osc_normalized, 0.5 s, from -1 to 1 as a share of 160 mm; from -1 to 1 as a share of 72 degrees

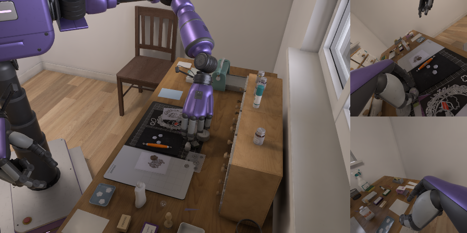R 619 76 921, 36 64 -68, 85 -52 -4, 37, tips 27 38 218, 26 126 219, 11 76 130, -17 70 116, -37 68 104. L 532 716 802, 0 0 -100, -76 65 0, 23, tips 26 -58 218, 42 -107 220, 11 -106 219, -17 -70 114, -37 -68 103. Camera 1391 147 1684, -69 39 -61, 47 88 4

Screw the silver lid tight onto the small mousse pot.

[0.000, 0.000, 0.000, 0.000, 0.000, 0.000, 0.56, 0.000, 0.000, 0.000, 0.000, 0.000, 0.000, 0.000, 0.000, 0.000, 0.000, 0.000, 0.000, 0.000, 0.000, 0.000, 0.001, -0.001, 0.045, 0.000, 0.000, 0.000, 0.72, 0.000, 0.000, 0.000, 0.000, 0.000, 0.000, 0.000, 0.000, 0.000, 0.000, 0.000, 0.000, -0.003, -0.001, 0.007]
